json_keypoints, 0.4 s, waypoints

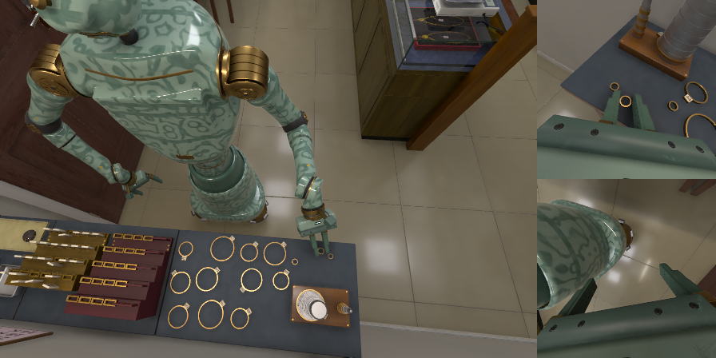R 127 -320 546, -10 23 -97, 48 -84 -25, 110. L 431 466 866, 73 25 -64, 32 -95 0, 22. Base. Camera 539 338 1650, -40 -6 -92, -6 100 -4
{"right": {"points": [138.4, -347.8, 662.0, 95.6, -265.3, 562.1, 157.8, -374.6, 529.6]}, "left": {"points": [343.8, 436.2, 942.5, 437.9, 445.4, 865.6, 424.5, 485.7, 865.8]}, "base": [0.0, 0.0, 0.000]}

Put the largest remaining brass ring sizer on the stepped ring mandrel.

{"right": {"points": [138.5, -347.7, 662.0, 95.6, -265.2, 562.2, 157.9, -374.5, 529.6]}, "left": {"points": [343.5, 436.1, 942.4, 436.1, 450.1, 865.6, 425.8, 481.0, 865.7]}, "base": [-0.1, 0.1, 0.000]}
